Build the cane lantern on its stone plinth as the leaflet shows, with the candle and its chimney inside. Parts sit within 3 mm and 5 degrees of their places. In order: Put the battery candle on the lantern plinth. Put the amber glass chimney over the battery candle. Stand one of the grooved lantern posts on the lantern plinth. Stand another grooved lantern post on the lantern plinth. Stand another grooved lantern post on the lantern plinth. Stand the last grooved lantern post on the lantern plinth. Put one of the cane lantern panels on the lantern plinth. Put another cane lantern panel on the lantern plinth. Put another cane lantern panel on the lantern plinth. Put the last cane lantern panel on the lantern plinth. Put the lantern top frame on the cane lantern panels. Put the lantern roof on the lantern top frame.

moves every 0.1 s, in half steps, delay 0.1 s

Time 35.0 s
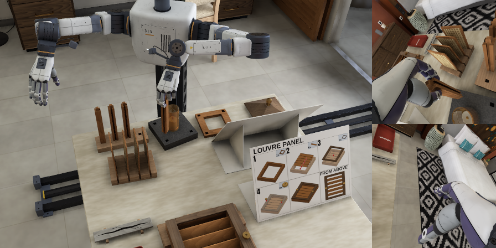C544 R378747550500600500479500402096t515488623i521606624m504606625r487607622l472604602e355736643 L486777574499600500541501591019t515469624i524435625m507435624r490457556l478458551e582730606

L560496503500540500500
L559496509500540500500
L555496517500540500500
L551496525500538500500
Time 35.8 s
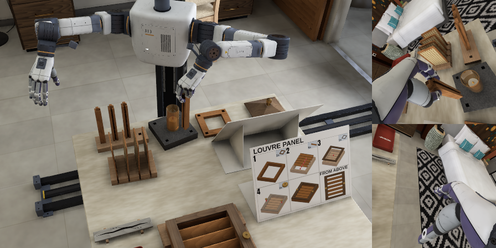C544 R378747550500600500479500402096t515488623i521606624m504606625r487607622l472604602e355736643 L507776581499600499581501558019t515469624i524435625m507435624r490457556l478458551e604744627

L525542521500520500500
L510536507
L502520502
hold
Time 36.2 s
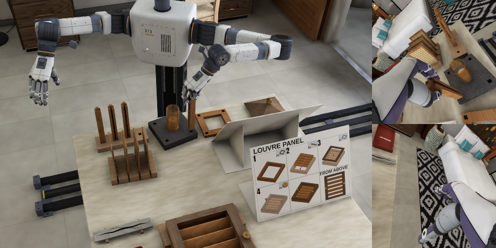C544 R378747550500600500479500402096t515488623i521606624m504606625r487607622l472604602e355736643 L512783585499600499588501548019t515469624i524435625m507435624r490457556l478458551e607748632

Lt504478492m499510497
hold
L500500500
hold
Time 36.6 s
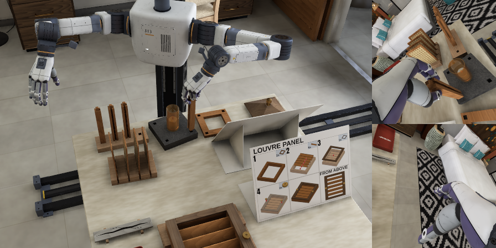C544 R378747550500600500479500402096t515488623i521606624m504606625r487607622l472604602e355736643 L512783585499600499588501548019t516469624i524435625m506435625r490457556l478458551e607748632

L500502502
L502506502
L502510502
L500512500
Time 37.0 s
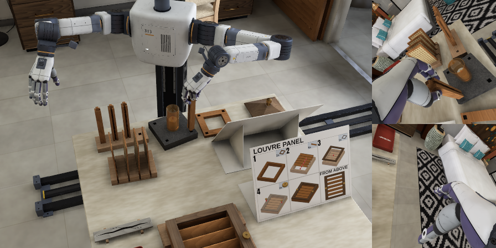C544 R378747550500600500479500402096t515488623i521606624m504606625r487607622l472604602e355736643 L512784585499600499588501548019t516469624i524435625m506435625r490457556l478458551e607748632

L500500500
hold
hold
hold
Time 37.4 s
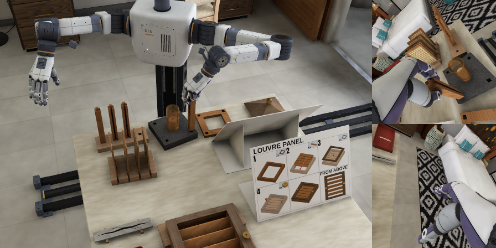C544 R378747550500600500479500402096t515488623i521606624m504606625r487607622l472604602e355736643 L512784585499600499588501548019t516469624i524435625m506435625r490457556l478458551e607748632

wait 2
L500500500t502478492i497513496
L500496500
L500492500
L502492496
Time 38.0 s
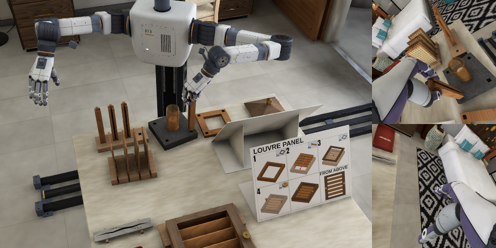C544 R378747550500600500479500402096t515488623i521606624m504606625r487607622l472604602e355736643 L512784585499600499588501548019t516469624i523435625m506435625r490457556l478458551e607748632

L501496490
hold
hold
hold
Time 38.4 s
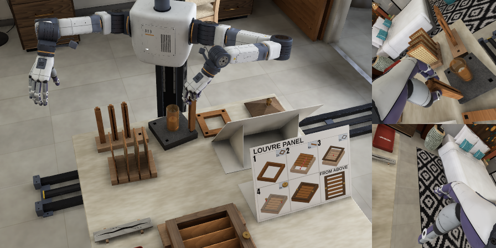C544 R378747550500600500479500402096t515488623i521606624m504606625r487607622l472604602e355736643 L512783584499600500588501548019t516469624i523435625m506435625r490457556l478458551e607748631

hold
hold
L498500502
L498502502t501478492
L498506502
